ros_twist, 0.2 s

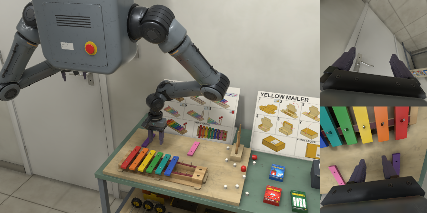R 233 -145 85, 0 0 -100, 1 100 0, 44. L 348 365 313, 39 28 -88, -57 82 1, 94. Base. Camera -972 -651 944, 83 33 -46, 36 -93 -3

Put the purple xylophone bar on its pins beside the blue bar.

right_twist: {linear: {x: 0.157, y: 0.158, z: -0.025}, angular: {x: 0.00, y: 0.00, z: 0.00}}
right_gripper: {position: 0.044}
left_twist: {linear: {x: 0.000, y: 0.000, z: 0.000}, angular: {x: 0.00, y: 0.00, z: 0.00}}
left_gripper: {position: 0.094}
cmd_vel: {linear: {x: 0.000, y: 0.000}, angular: {z: 0.00}}
